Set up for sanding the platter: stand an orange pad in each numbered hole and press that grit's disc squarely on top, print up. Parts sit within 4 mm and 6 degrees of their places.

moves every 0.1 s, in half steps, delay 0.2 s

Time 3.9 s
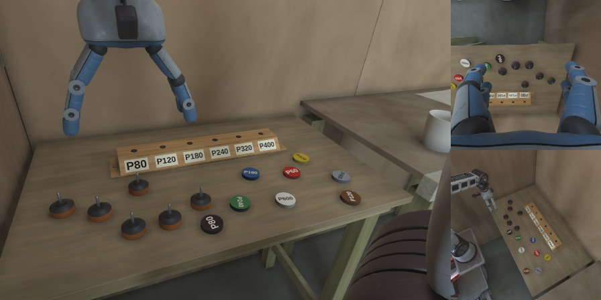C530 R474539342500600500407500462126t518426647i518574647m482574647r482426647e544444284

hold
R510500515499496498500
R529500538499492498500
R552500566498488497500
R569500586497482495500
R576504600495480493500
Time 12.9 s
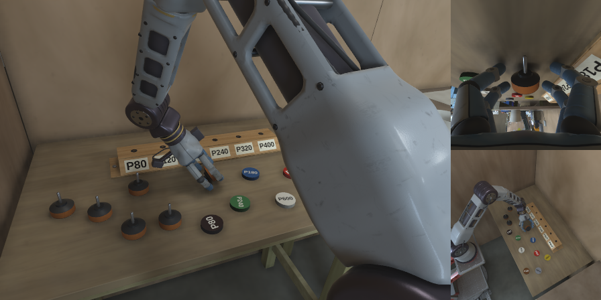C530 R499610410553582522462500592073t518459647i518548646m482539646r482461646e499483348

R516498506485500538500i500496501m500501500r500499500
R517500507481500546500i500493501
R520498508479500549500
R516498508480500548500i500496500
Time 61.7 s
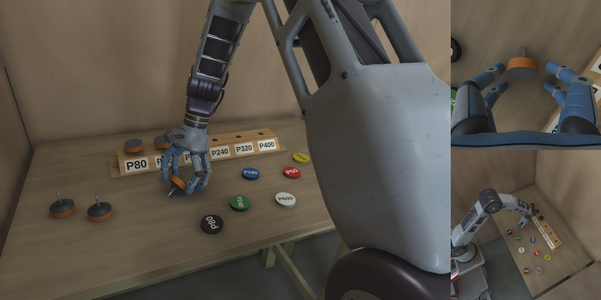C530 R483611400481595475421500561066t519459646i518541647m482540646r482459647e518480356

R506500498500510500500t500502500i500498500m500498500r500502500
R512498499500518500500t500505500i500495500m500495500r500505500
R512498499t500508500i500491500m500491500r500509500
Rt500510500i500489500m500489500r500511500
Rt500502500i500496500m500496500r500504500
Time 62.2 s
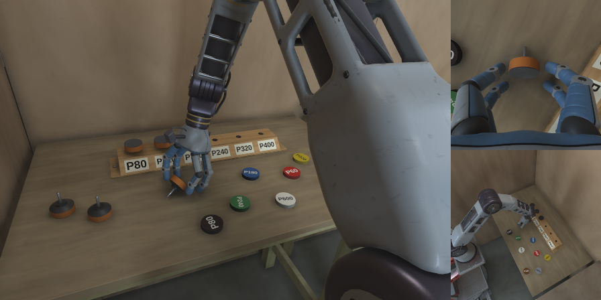C530 R484610400479595477426500567057t519463647i518537647m482536646r482464647e519479355

Rt500509499i500488498m500488498r500512498
Rt499500500i500500499m500498500r500502500
R500498500t500504499i500494499m500495499r500505499
R500478500t500510497i500484496m500489497r500512497
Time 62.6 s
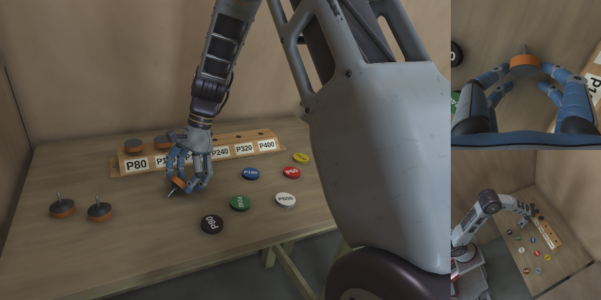C530 R484611400479595477426500567046t519469647i518530646m482527646r482473646e519479355

R502454506504500499500t500517495i500475493m500479493r500521493
R509426526517496493500m500483495r500517494
R516414550530492484500t500516497i500477494m500491498r500509498
R524426576538488478500t500512498i500483496m500503502r500497502
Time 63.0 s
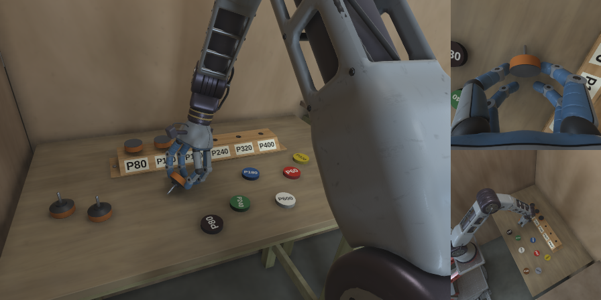C530 R485604401480596479426499567044t518469646i518529646m482512642r482488642e521474351

R533452594541484475500t500509499i500487498m500509504r500491504
R536476607541480475500t500507499i500490498m500511504r500489504
R537486611543478474500t500506499i500492499m500510503r500490503
R535496608542480473500t500505499i500493499m500508502r500492502
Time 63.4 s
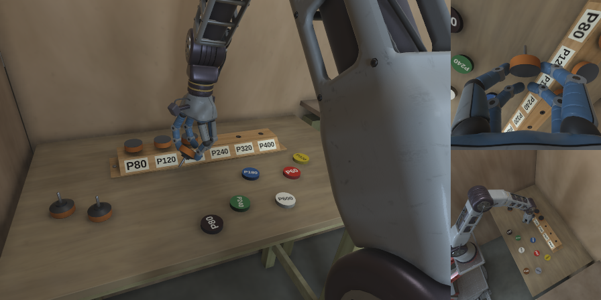C530 R492591421497600507418494557045t518469647i518530647m482515644r482485644e521470346

R533496599544482472500t500504499i500494499m500506501r500494501
R530496584542486473500t500503499i500495499m500504501r500496501
R524496569540490474500m500503500r500497500
R515498553537492476500t500505499i499493499m500501500r500499500
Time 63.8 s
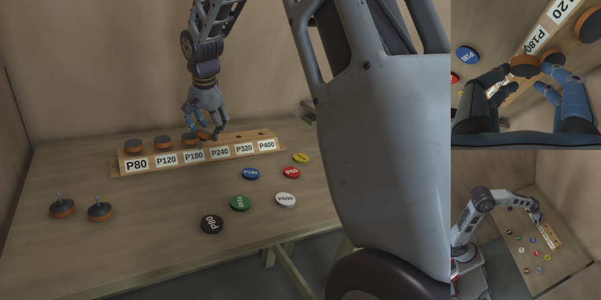C530 R498590440511594532411495545046t518469647i518530647m482523646r482477646e519473349

R512500541534494478500t500507499i499490498m500496499r500504499
R510502527527496483500t500509498i499487497m500493498r500507498
R505502521521498488500t500509498i499487497m500493498r500507498
R503500510511498492500t500508498i499488497m500497499r500503499
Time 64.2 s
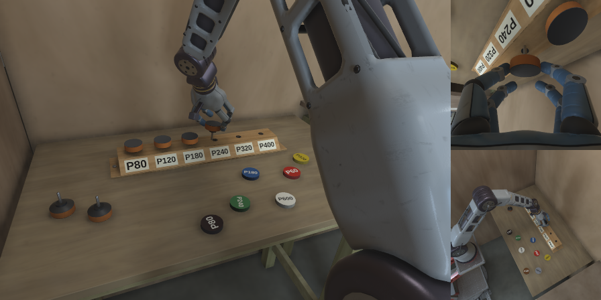C530 R502588451522581554408499539045t518469647i518530647m482523645r482477645e516475350

R501500504t500506499i499491498m500502501r500498501
R501500502502500499500t500505499i499492498m500504501r500496501
R500502500t500504500i499494499m500505502r500495502
Ri499495499m500505501r500495501
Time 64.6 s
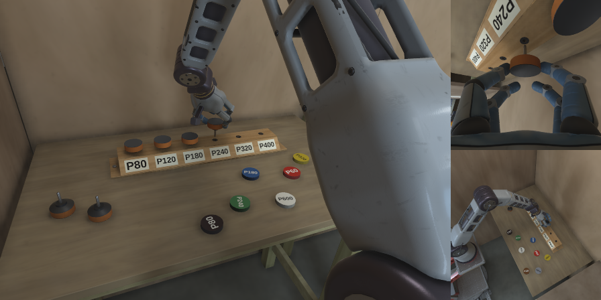C530 R502588453525576560408500538045t518469647i518530647m482519645r482481645e515476351

Ri499495499r500497501
Ri499495499
Rt500504499i499495499r500499500
Ri499494499
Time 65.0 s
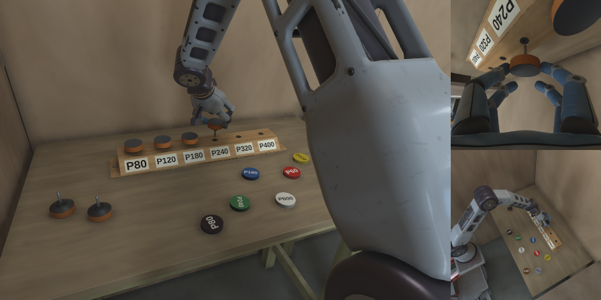C530 R502589453525576560408500538046t518469647i518531647m482525646r482476646e515476351

R500502500497500500500i499494499
R500506500496500501500t500505499i499493499m500498500r500501500
R500510500496500501500t500506498i499491498m500497499r500503499
R502512499i499490498m500496499r500504499
R502512499i499491498
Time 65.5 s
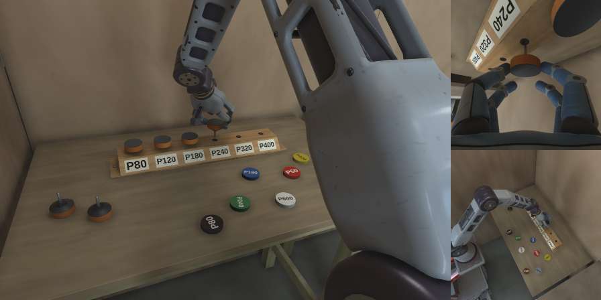C530 R502590453525577558408501538045t518469647i518531647m482523646r482476646e515477352

R500510500i499490498
R500510500t500506499i498490498
R500508500i498490498
R500506500i498490498
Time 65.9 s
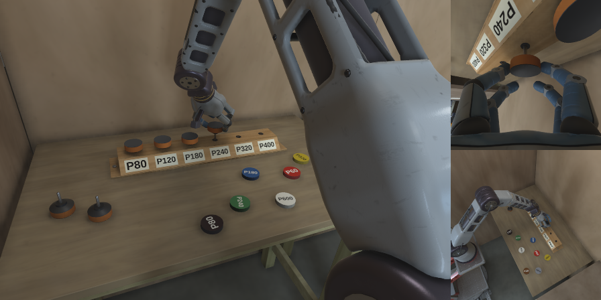C530 R503592453525577558408501538045t518469646i518530647m482521645r482479645e515478352

Ri498491498
Ri498491498
Ri498492498m500501500r500499500
Ri498492498
Ri498492498
R500502500i498491498m500499500r500501500
R500508500i498490498
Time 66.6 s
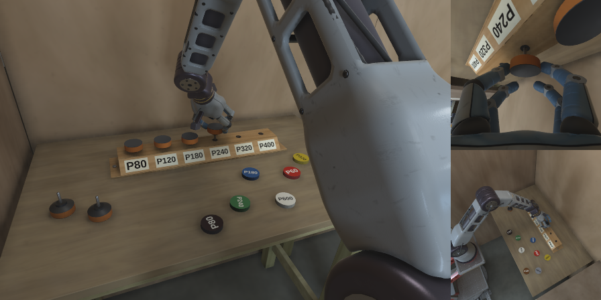C530 R503593453525577558408501538045t518469647i518530647m482522645r482478645e515478353

R500516500t501507499i498489498m500498500r500502500
R500520500i498490498
R500522500i498491498
R500518500t500506499i498492499m500502500r500499500
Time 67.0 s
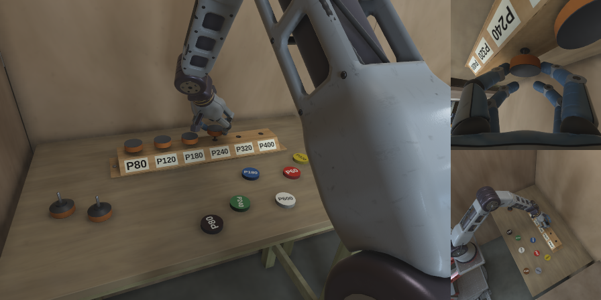C530 R503595453525577558408501538045t519469647i518530647m482520645r482480645e514480354

R500512500t500505499i498493499m500503501r500497501
R500506500t500504499i498494499m500504501r500496501
Ri498495499r500496501
Ri498495499m500502500
